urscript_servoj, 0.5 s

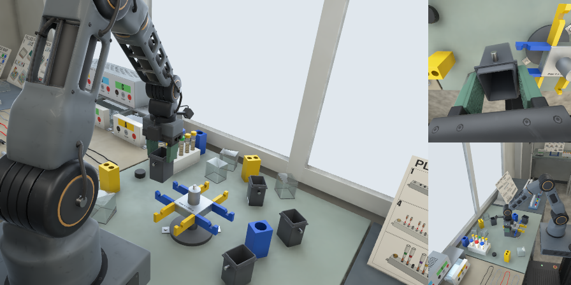R joints -8 19 117 0 43 9, 452 57 180, 0 0 -100, -1 -100 0, 51. Torso joints 589. Base. Camera -191 -369 591, 83 35 -43, 43 -90 9
servoj([-0.1432, 0.3374, 2.0426, 0.0046, 0.7575, 0.1525])
rq_move(116)
set_torso([0.589])
set_base([0.000, 0.000, 0.0000])

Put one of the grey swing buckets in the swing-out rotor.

servoj([-0.0337, 0.2294, 2.1504, -0.0018, 0.7599, 0.2326])
rq_move(144)
set_base([0.000, 0.000, -0.0004])
